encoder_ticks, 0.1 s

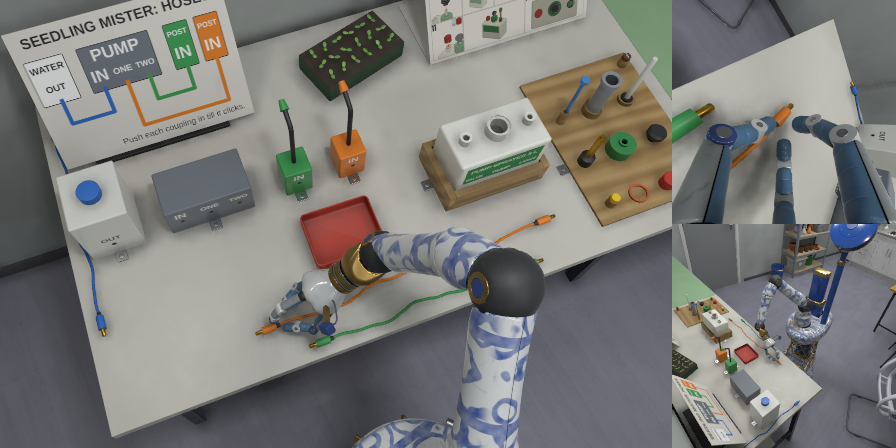R joints 46 44 31 114 44 43 -76, 494 41 37, 17 75 -64, 91 12 39, 22, tips 0 -19 146, 17 9 146, -17 10 146. Torso joints 459. Base. Camera 175 170 1242, 32 -25 -91, -58 -81 2
2568,2554,2398,3350,2550,2537,1184,22,0,-19,146,17,9,146,-17,10,146,459,0,0,2048

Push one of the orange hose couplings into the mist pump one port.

2565,2561,2401,3354,2554,2526,1178,22,0,-19,146,16,10,146,-16,10,146,459,0,0,2048
